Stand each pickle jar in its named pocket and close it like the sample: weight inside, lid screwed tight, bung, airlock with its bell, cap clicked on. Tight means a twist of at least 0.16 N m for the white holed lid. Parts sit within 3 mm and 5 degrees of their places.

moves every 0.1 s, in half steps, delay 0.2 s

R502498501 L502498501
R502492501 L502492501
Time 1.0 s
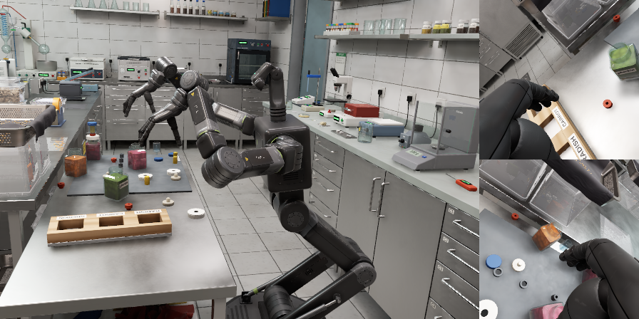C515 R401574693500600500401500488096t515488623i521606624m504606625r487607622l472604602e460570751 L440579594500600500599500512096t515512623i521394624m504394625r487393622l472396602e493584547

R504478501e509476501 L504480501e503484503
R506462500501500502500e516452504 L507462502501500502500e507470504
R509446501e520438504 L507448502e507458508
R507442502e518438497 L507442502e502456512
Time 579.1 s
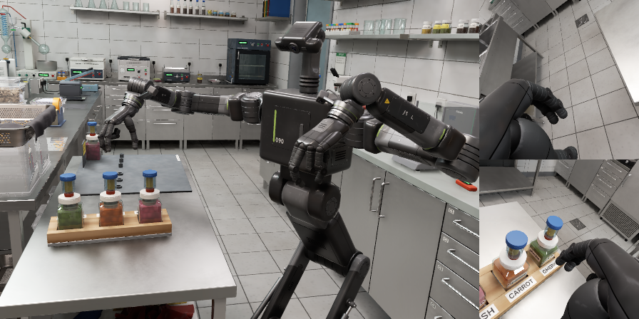C515 R409583587515596476428494431082t515498624i524595626m506595625r490540566l479539560e446558687 L542568477500600499587500548037t515479625i524427625m507427625r490460566l479461559e634555493

R437554452478524482500
R437554452476524484500
R437554452476524484500
R437554452476524484500
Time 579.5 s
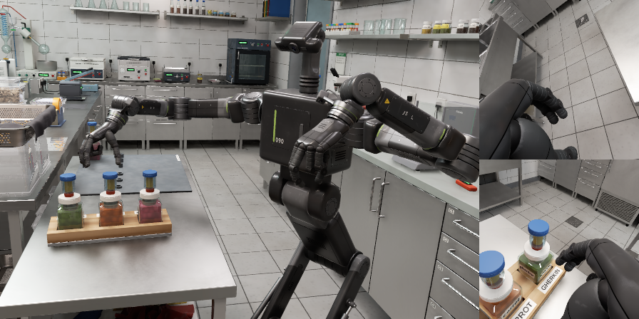C515 R395595576522588457416495446082t515498624i524595626m506595625r490540566l479539560e443564679 L542568477500600499587500548037t515479625i524427625m507427625r490460566l479461559e634555493

R440552454476526482500e488530447
R446552454478524484500
R457548455481520487500
R472548456487514491500
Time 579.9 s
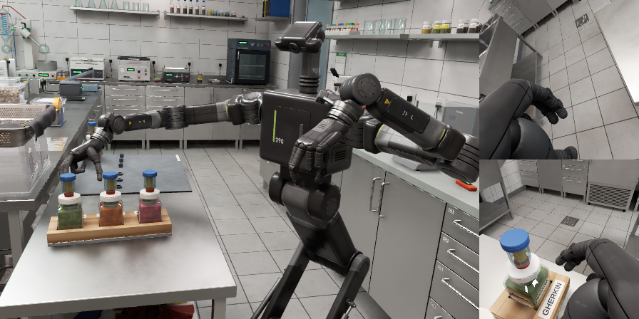C515 R383605566523577441408498461082t515498624i524595626m506595625r490540566l479539560e441571670 L542568477500600499587500548037t515479625i524427625m507427625r490460566l479461559e634555493

R490542459493508496500
R503538461
R508532466
R511530469
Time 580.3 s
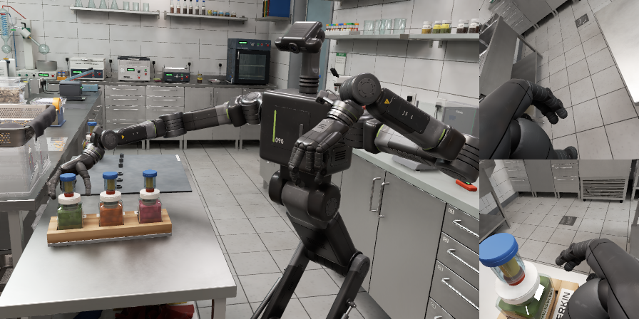C515 R378614557523571433405500468082t515498624i524595626m506595625r490540566l479539560e440577660 L542568477500600499587500548037t515479625i524427625m507427625r490460566l479461559e634555493

R511526474
R509524476
R507520481
R506514486
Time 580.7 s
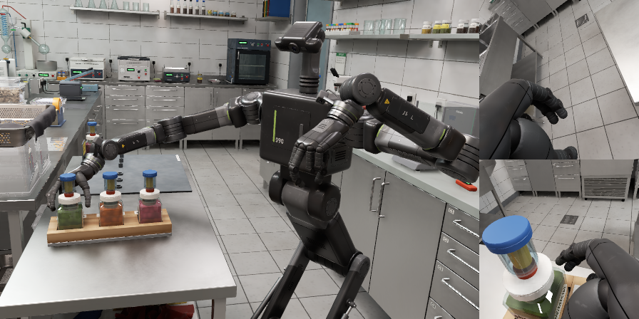C515 R380621551522571433405500469082t515498624i524595626m506595625r490540566l479539560e440580654 L542568477500600499587500548037t515479625i524427625m507427625r490460566l479461559e634555493

R504508493
hold
hold
hold
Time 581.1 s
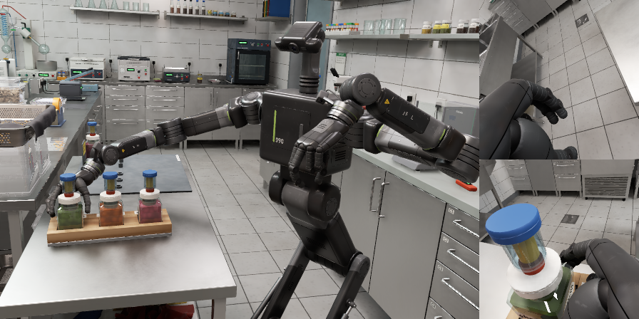C515 R381624548522571433405500469082t515498624i524595626m506595625r490540566l479539560e440581651 L542568477500600499587500548037t515479625i524427625m507427625r490460566l479461559e634555493

hold
hold
R501496502
hold
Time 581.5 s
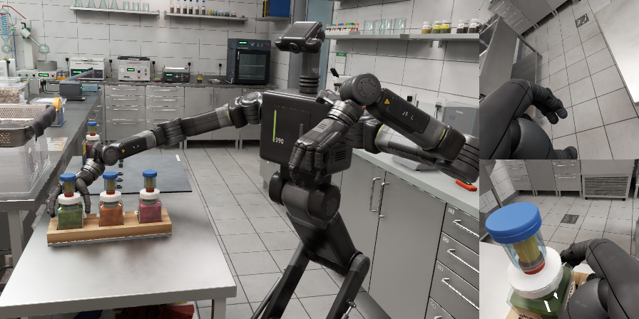C515 R381624548522571433405500469082t515498624i524595626m506595625r490540566l479539560e440582651 L542568477500600499587500548037t515479625i524427625m507427625r490460566l479461559e634555493

R502496501
R502496501
hold
hold
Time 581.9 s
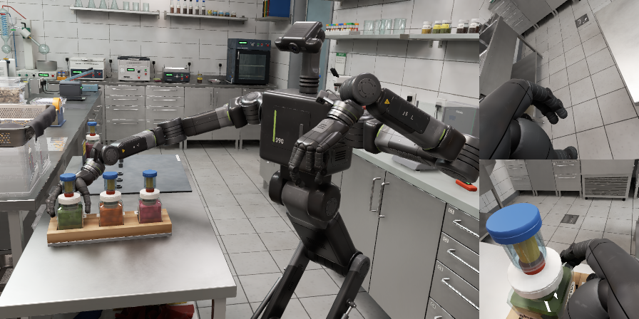C515 R381624548522571433405500469082t515498624i524595626m506595625r490540566l479539560e440581651 L542568477500600499587500548037t515479625i524427625m507427625r490460566l479461559e634555493

hold
hold
hold
hold
